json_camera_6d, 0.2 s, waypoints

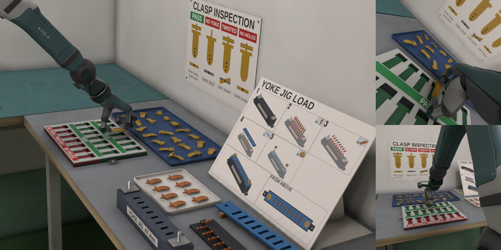R -216 23 1741, -6 93 35, 89 -12 45, 26, tips 16 19 107, 17 74 108, 6 45 64. Base. Camera 672, 6 -93 -35
{"arm": {"position": [-0.216, 0.023, 1.741], "rotation": [-0.459, -0.338, 0.821, 0.887, -0.117, 0.447], "gripper": 0.026, "thumb": [0.016, 0.019, 0.107], "index": [0.017, 0.074, 0.108], "middle": [0.006, 0.045, 0.064]}, "base": [0.000, 0.000, 0.000]}

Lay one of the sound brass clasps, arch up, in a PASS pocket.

{"arm": {"position": [-0.216, 0.029, 1.743], "rotation": [-0.456, -0.343, 0.821, 0.888, -0.113, 0.446], "gripper": 0.010, "thumb": [0.016, 0.023, 0.106], "index": [0.017, 0.070, 0.107], "middle": [0.006, 0.045, 0.064]}, "base": [0.000, 0.000, 0.000]}
